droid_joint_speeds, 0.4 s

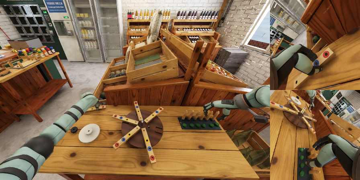R joints 25 88 -17 103 129 -69 -16, 449 -378 1012, 0 0 -100, 64 77 0, 42, tips 13 12 105, 17 67 106, 4 67 105. L joints 49 33 -29 61 44 -73 61, 654 294 834, -1 0 -100, -96 -28 0, 18, tips 12 -23 104, 18 -53 105, 4 -54 105. Torso joints 271. Base. Head 1 32. Camera 134 0 1412, 79 1 -61, 1 -100 0

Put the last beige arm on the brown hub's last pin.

[-0.01, 0.00, 0.01, 0.00, 0.00, 0.00, 0.00, 0.47, 0.000, 0.000, 0.000, 0.000, 0.000, 0.000, 0.000, 0.000, 0.000, -0.01, 0.08, 0.13, 0.59, 0.27, -0.60, 0.18, 0.95, 0.000, 0.000, 0.000, 0.000, 0.000, 0.000, 0.000, 0.000, 0.000, 0.000, 0.000, 0.000, 0.000, 0.00, 0.00]
